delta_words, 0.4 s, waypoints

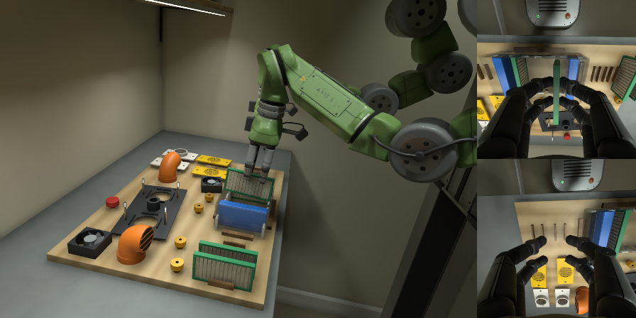R 106 336 923, 0 100 0, -20 0 -98, 29, tips 18 -22 146, 18 23 147, -18 23 147, -18 -23 146. L 75 322 684, -8 100 3, -20 1 -98, 5, tips 18 10 146, 18 -11 146, -18 -10 146, -18 10 146. Base. Camera 473, 4 39 92, 100 -10 0

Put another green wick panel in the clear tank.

R right 0 close 1t500500500i500500500m500500500r500501500 L left 1 down 15 away 1 tipright 3 close 5t500488495i500515493m500516493r500484493 B500500500
